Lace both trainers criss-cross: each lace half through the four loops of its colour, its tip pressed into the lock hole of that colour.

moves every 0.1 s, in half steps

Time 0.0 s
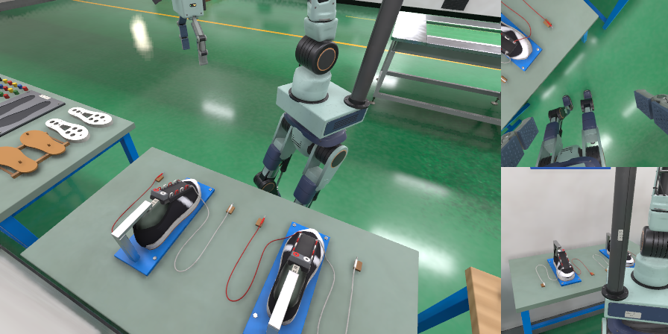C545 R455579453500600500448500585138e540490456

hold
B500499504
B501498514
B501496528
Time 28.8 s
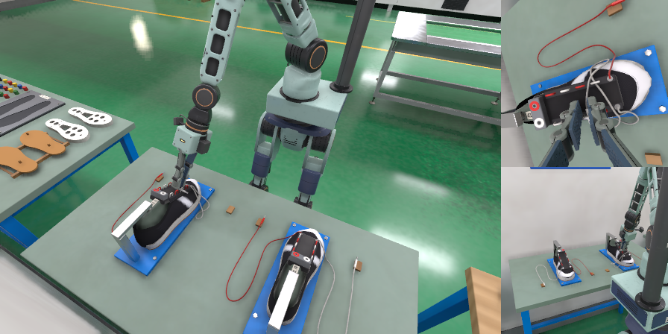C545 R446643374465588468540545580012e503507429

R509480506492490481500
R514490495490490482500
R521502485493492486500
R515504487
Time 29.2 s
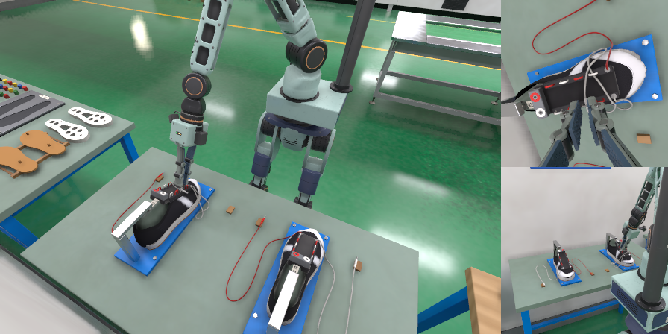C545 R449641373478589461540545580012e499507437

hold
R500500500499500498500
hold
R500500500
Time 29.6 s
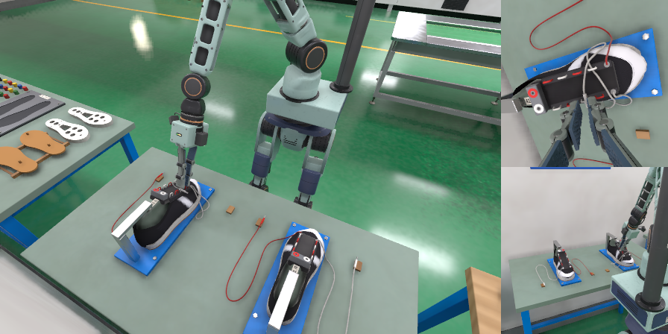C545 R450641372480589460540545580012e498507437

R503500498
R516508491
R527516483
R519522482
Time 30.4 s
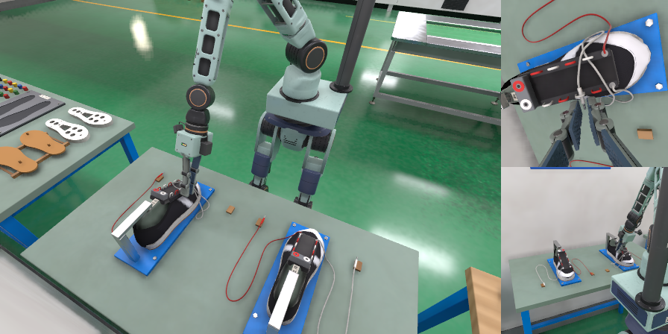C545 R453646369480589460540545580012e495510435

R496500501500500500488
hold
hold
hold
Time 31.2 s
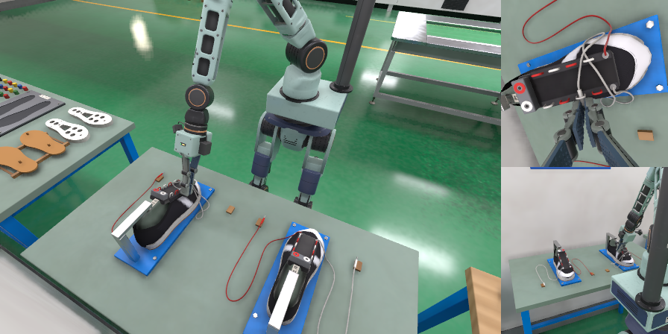C545 R452646369480589460540545580004e495510435

R528494488
R537486484503494501500
R549478483506488501500
R566460479508480502500
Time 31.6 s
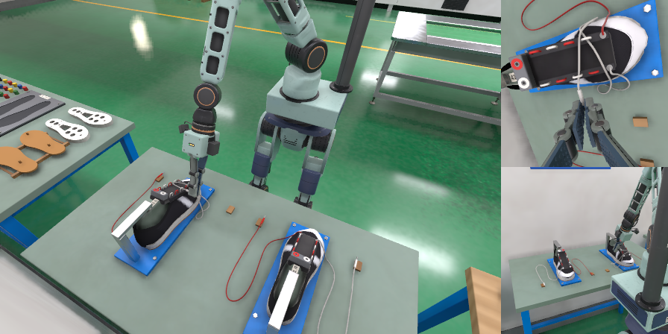C545 R460643366481590461536544582004e501507432

R583444472513472501500
R596432467516466501500
R603428463516462501500
R604426464517462503500
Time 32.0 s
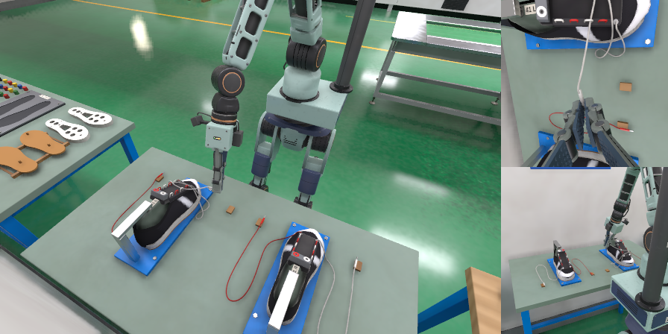C545 R478631360488593465517536592004e526498427

R604428464518462502500
R607426465517462500500
R607426465517462500500
R606426463516462501500
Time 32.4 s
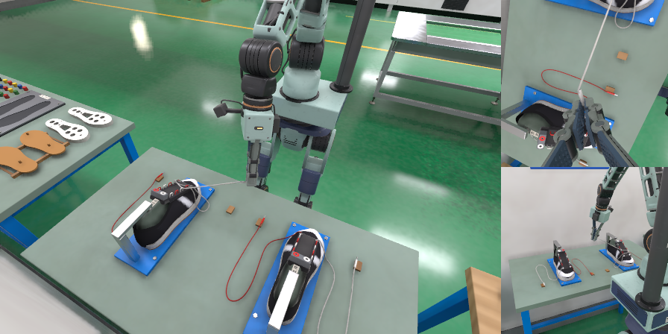C545 R504613351496597476486523596004e540494431

R606426463516462501500
R606426463517462500500
R606426463516462499500
R603432465514462500500
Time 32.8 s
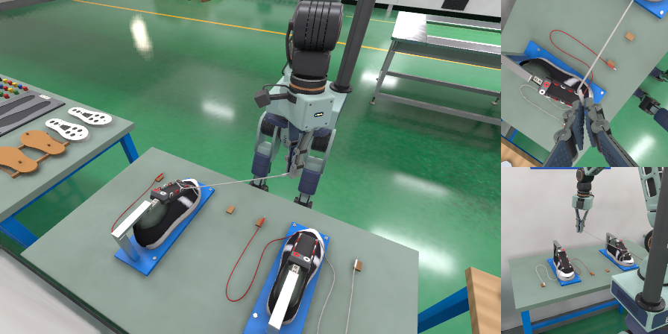C545 R527596344499599488459511590004e546494431

R595436468514460503500
R567452478513452505500
R530476491511446509500
R479510508507444510500
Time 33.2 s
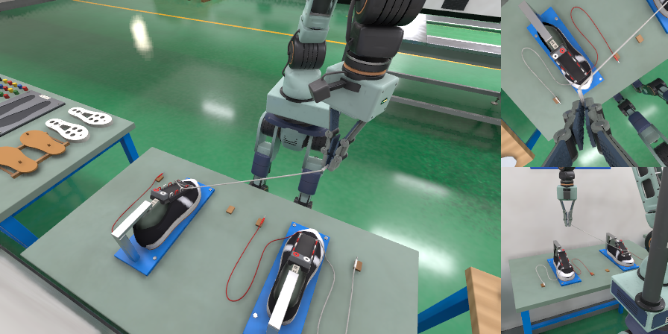C545 R542586339496600498429499571004e549496426

R436536523502442513500
R405556532499440516500
R394562537497440517500
R391566539498440518500
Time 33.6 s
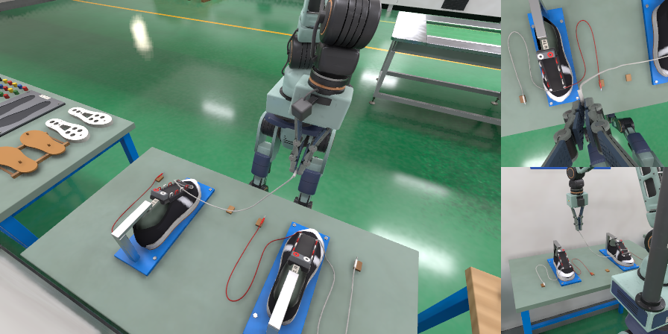C545 R524596345487599494406490532004e545494429

R390564538498440518500
R391564536498438518500
R391566539496438519500
R391564539496440519500
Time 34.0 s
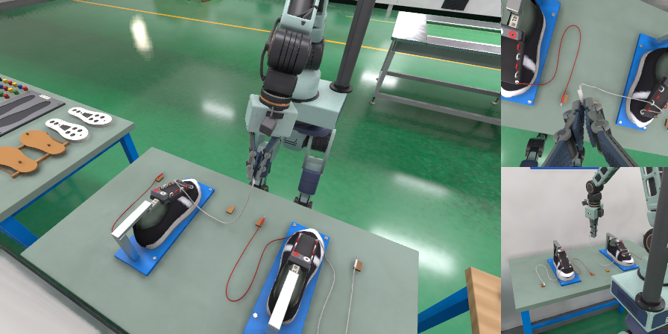C545 R500611353479596485404477487004e539494432

R391564539498438518500
R396564536497442517500
R399560533497446517500
R406554533497448517500
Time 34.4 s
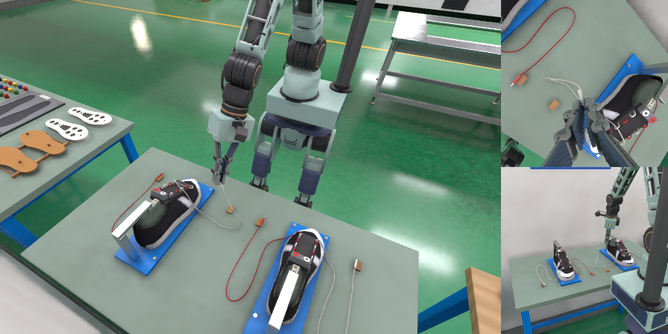C545 R476625361476593473422465448004e526496431

R408554532497448514500e404528516
R411548530497454514500
R422538525498464511500
R431530523498472508500
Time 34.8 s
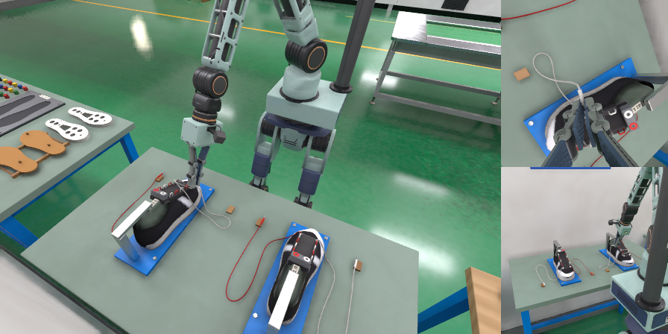C545 R458636368478591464447458426004e505503437

R434526521498478508500
R445520516499484506500
R464512511499490503500
R479508508499494503500
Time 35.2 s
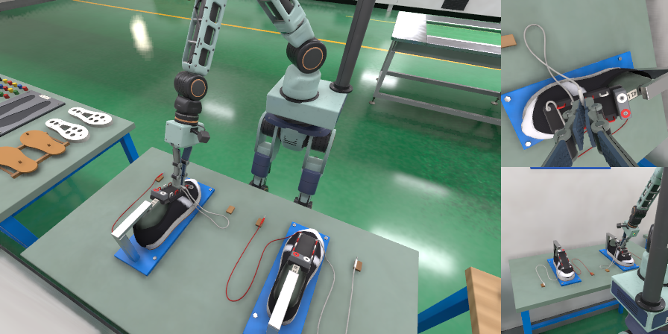C545 R446640372480590460459456420004e492510444

R491504504
hold
hold
hold
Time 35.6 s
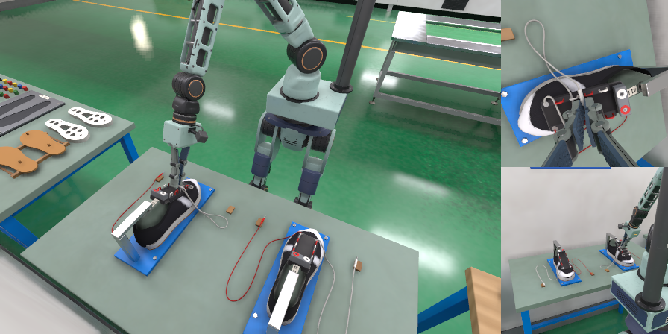C545 R444641372479589460460455420004e491510445

hold
hold
R498510497
R497518495
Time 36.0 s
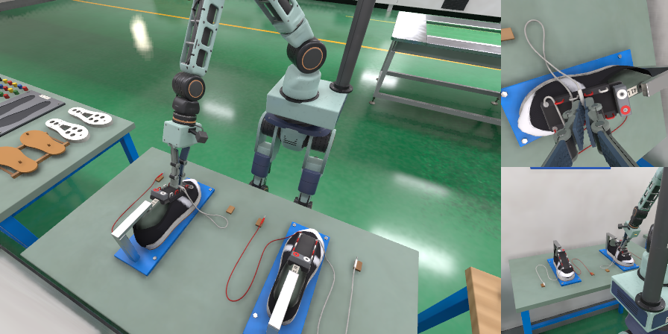C545 R444641372479589460460455420004e490511444

R497518495
R498514497
hold
R499502498500500500510
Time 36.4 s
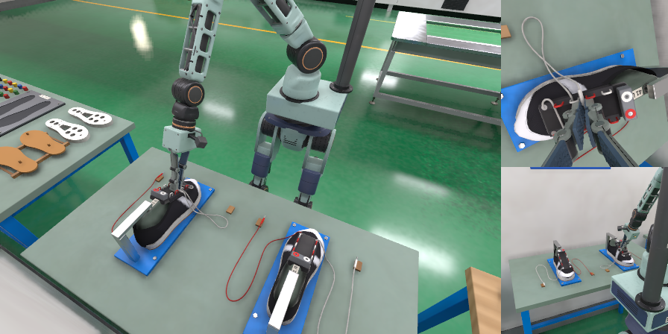C545 R444644371479589460460455420004e489513443

R500500500500500500506
R500500500
hold
hold
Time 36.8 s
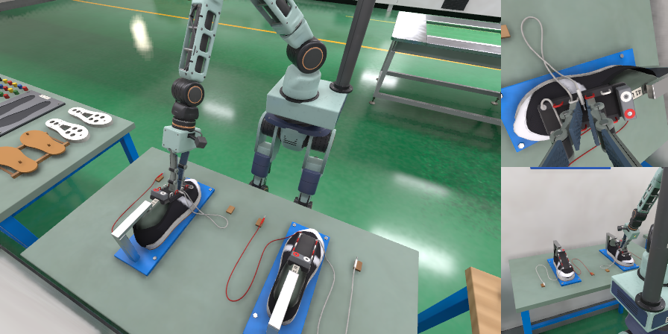C545 R444644371479589460460455420012e489513443

R503490505
R506480508
R507476510
R512480506
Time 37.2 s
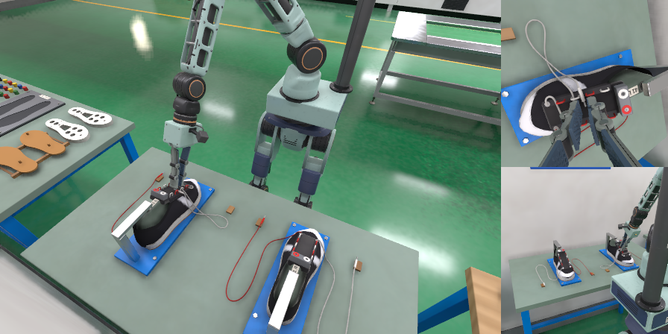C545 R445640373479589460460455420012e491510445

R521488495
R533498487
R534504482
R529506482
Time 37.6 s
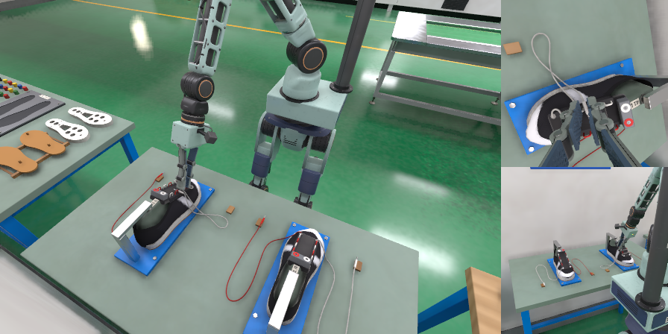C545 R451640370479589460460455420012e495508442

R516504491
hold
R500500500
hold
hold
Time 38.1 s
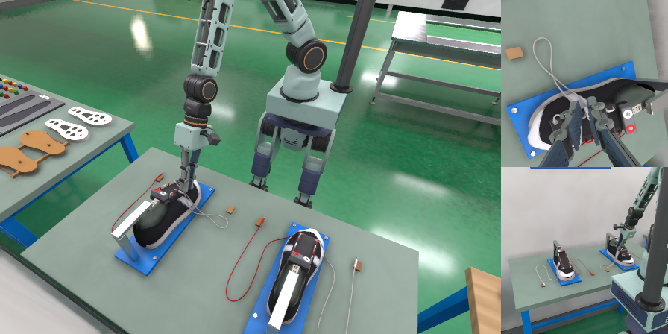C545 R453640369479589460460455420012e496508441

R499508496
R497516492
R496520491
R496520491
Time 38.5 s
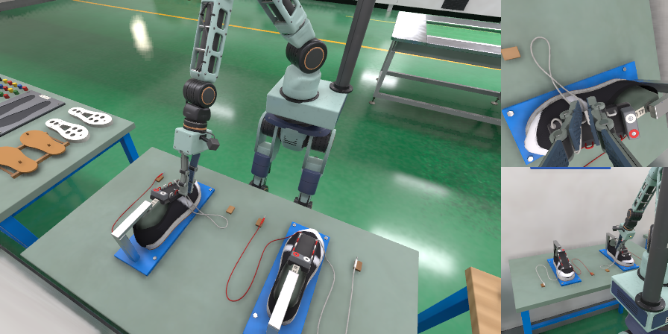C545 R452644367480589460460455420012e494509438

R495514496
R493506500
R494500502
hold
hold
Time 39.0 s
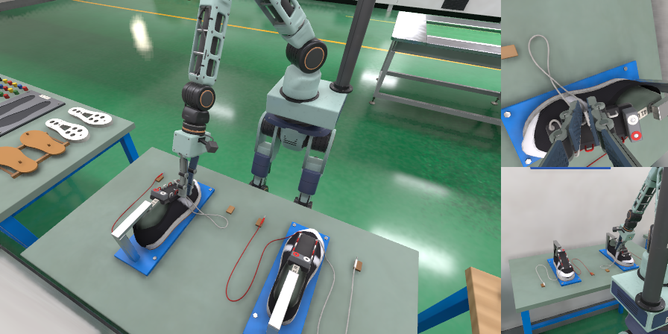C545 R451645367480589460460455420012e493511438

R498498501500500500488
hold
hold
hold
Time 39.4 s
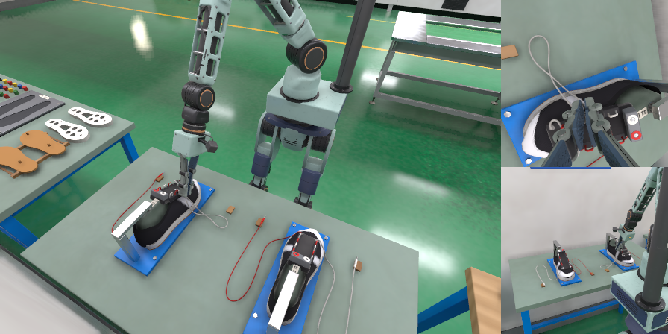C545 R451645367480589460460455420005e493511438

hold
hold
R498498501
R502486506
R504474512499496498500
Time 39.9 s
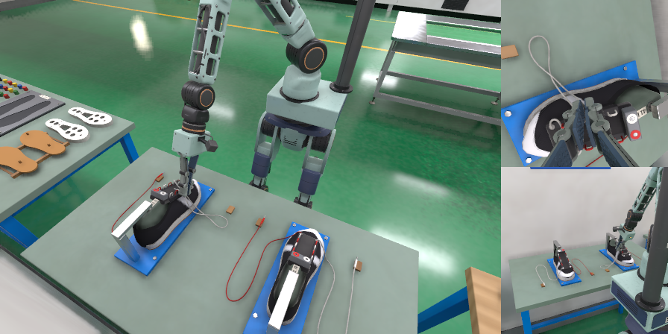C545 R451644368480589460460455420005e493510439

R499476513499486491500
R488484511497476485500
R480492506494470480500e424552594
R481496504492468481500
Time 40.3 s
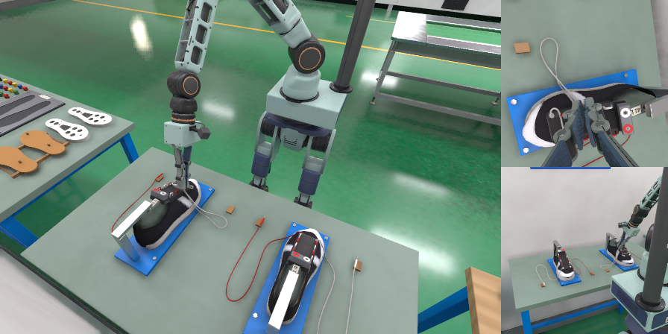C545 R449640370495590457469457415005e483515455

R482500503493472483500
R485500503494476485500
R492500503496486491500
hold
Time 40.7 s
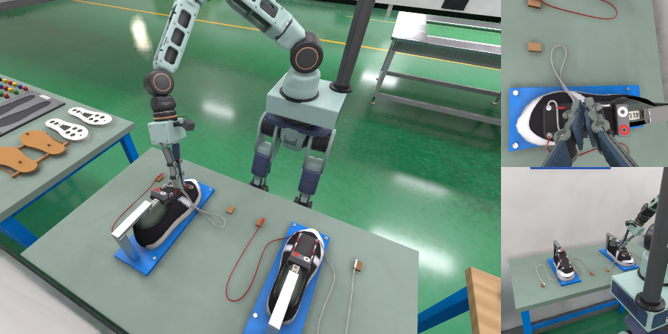C545 R446640371512588454479457412005e473526464

R502500499
hold
hold
R492506498499502498500
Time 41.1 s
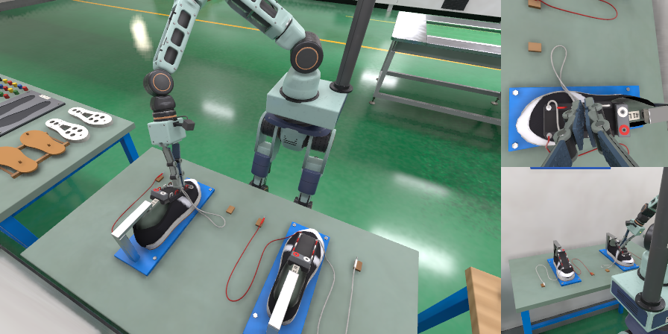C545 R446640371512588454479457412005e473526464

R484510499498506497500
R480510499498512497500
R480504499498516497500
R483502500498518501500
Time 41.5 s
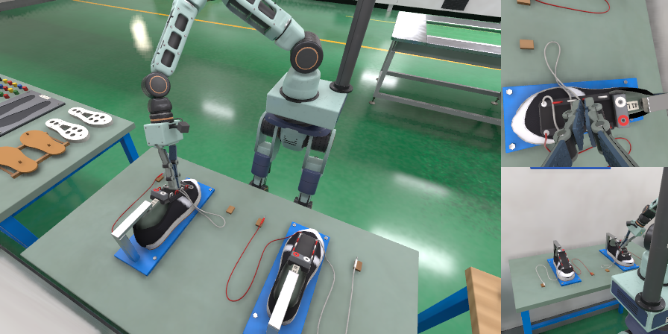C545 R442641371511587451471456415005e472529465

R482506503501518504500
R482506503502520506500
R484504501503518508500
R491502501503512505500
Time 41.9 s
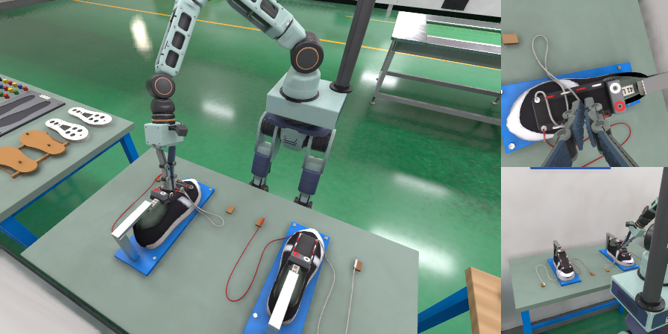C545 R439643371500587451461455420005e474525462

R497500499501504502510
R500500500500500500506
R500500500
hold
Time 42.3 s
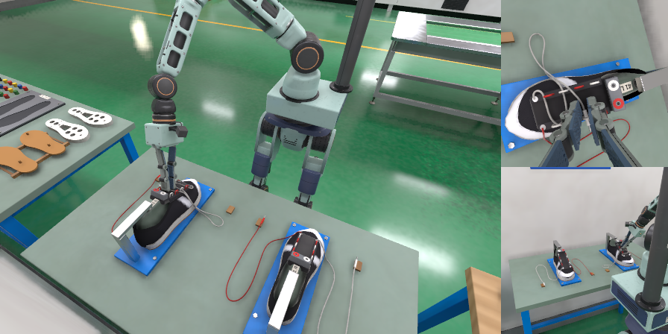C545 R438643371498588452460455420012e475524461

hold
R505492504502502503500
R507482507506506508500
R507478510509508516500
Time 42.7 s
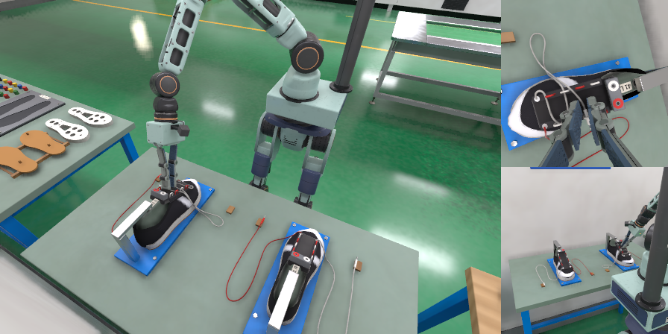C545 R439641372495588453460455420012e478520459

R501482512510510518500
R487492514509510516500
R477504516507508514500
R484506511
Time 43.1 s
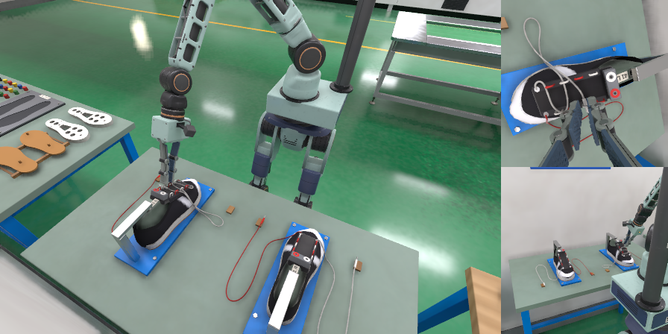C545 R438639374482589459460455420012e487512451

hold
R498500501
hold
R497502499
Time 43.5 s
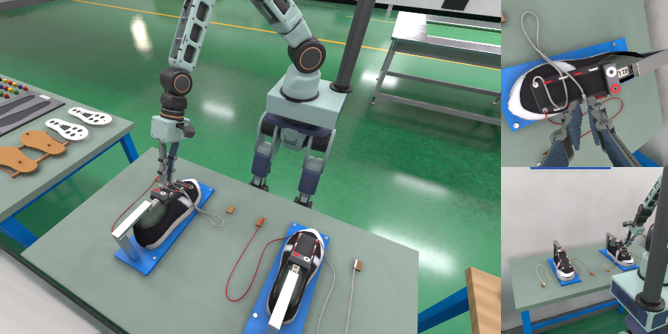C545 R436639375480589460460455420012e487512450

R481506504
R464510508
R470518502
R484524494
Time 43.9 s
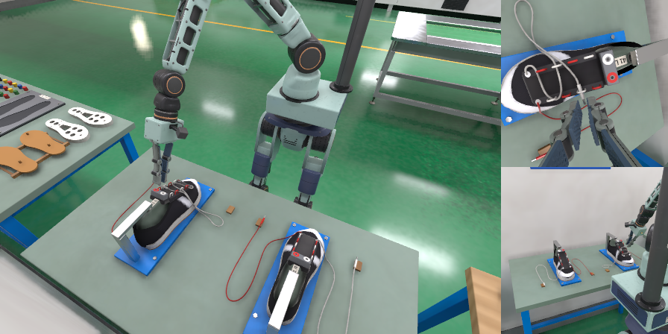C545 R431641376480590460460455420012e483516451

R499518488
R506508491
hold
R503500501501500502488
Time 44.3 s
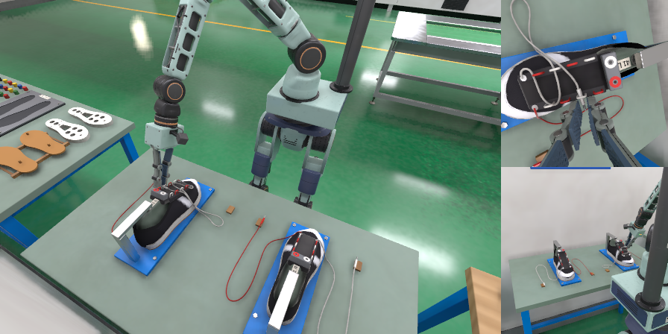C545 R431644374480589460460455420012e482517449

hold
R502500499500500500500
hold
hold
